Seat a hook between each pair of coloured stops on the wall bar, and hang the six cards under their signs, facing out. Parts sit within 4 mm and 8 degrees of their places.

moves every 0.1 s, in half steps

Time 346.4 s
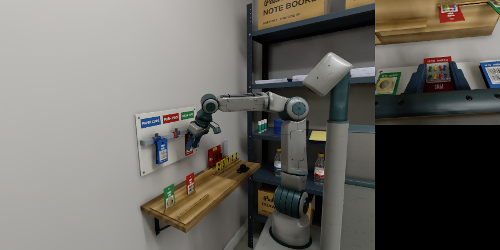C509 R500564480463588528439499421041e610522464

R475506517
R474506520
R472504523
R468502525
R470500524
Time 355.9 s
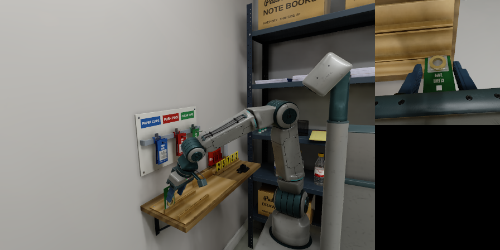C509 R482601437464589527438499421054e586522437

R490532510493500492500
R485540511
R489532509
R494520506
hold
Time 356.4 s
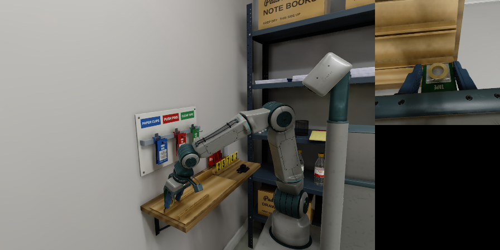C509 R480609439467591525438499421054e580524434

hold
R500498500500500500485
hold
hold
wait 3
R500480500
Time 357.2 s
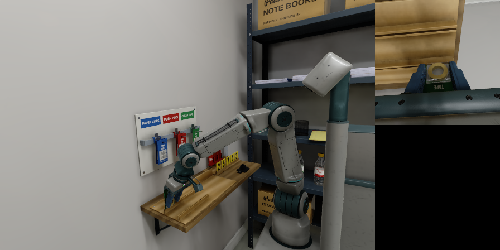C509 R480609439467591525438499421041e581524434

R504458502
R520444526
R538442554
R553444576501500502500
R558450580
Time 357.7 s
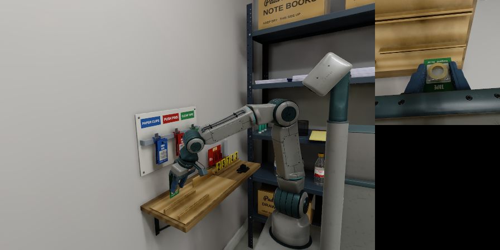C509 R486596448467591525438499421041e590521444

R561452580503500501500
R560452583503500501500e571500579
R560452583502500503500
R560454583
R560452583503502501500
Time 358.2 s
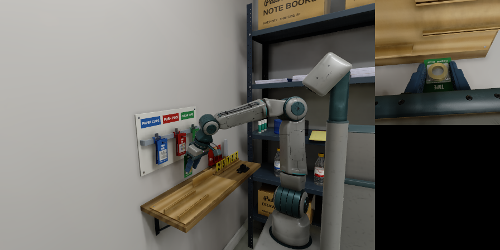C509 R501584469464590526439498421041e609522464

R562452582
R561452580503500501500e565522552
R562452582e564526551
R560452583501500502500e559526542
R554452582501502502500e551524533
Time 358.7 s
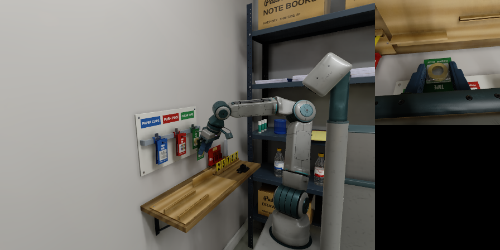C509 R516572490464589527439499421041e626527476

R536454581e529514522
R514462575503500501500e505506513
R502476547
hold
hold
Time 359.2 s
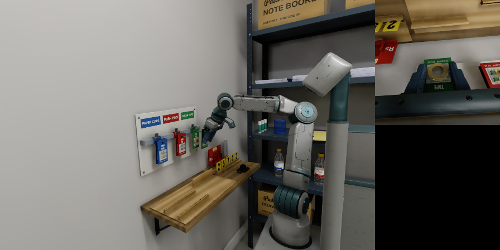C509 R521564505463589528439499421041e629529480

hold
R488500507498502497500
R478502513495502496500
R469506518495500496500
R473506521
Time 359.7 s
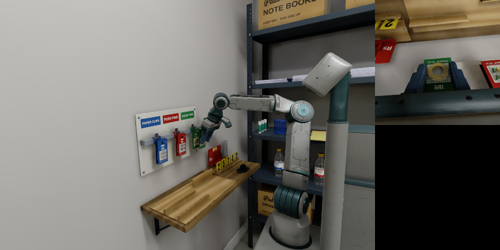C509 R517564507465590526438499421041e624528479

R472506523e469492499
R473504521e472494500
R483502515e482496501
hold
hold
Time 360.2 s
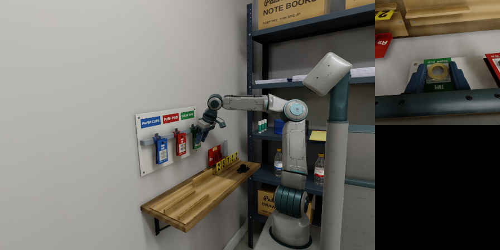C509 R512565511465590526439499421041e618526478

hold
R500500500500500500513
hold
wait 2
R502500499
R515494489
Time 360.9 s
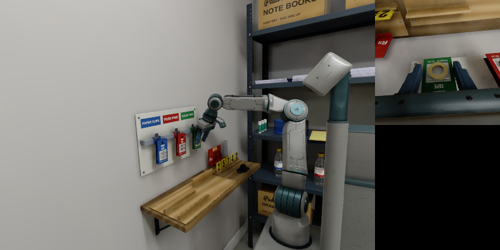C509 R512565511465590526439499421054e618526478

R530488476500500500506
R550484459
R565484448500500500514e563520509
R577486441e572526512
R579490438500500500510e571528510
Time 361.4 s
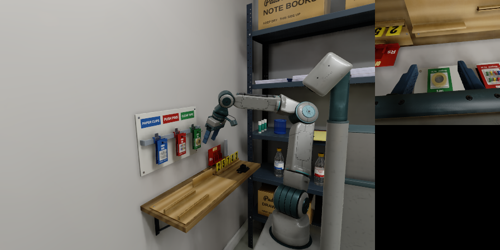C509 R525562501465590526439499421070e632530480

R579492438e568528505
R574492441499500498500e559528503
R550496462e536518502
hold
R501502497
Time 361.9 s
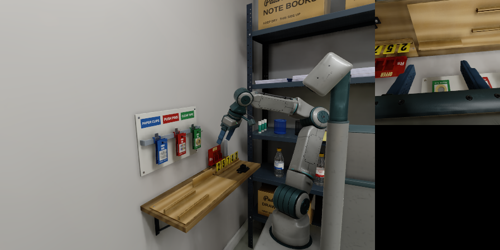C509 R540560490465590526439499421080e644535480

hold
hold
hold
hold
hold
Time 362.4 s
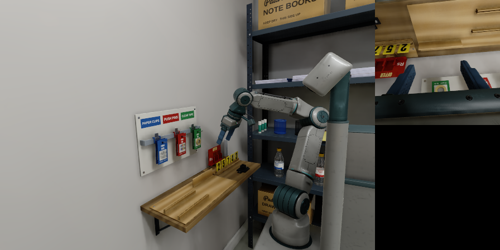C509 R540560489465590526439499421080e643535480

hold
hold
hold
hold
hold
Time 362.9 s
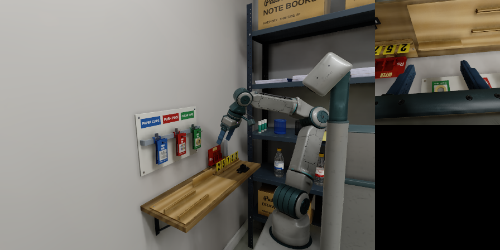C509 R540560489465590526439499421080e643535480

done
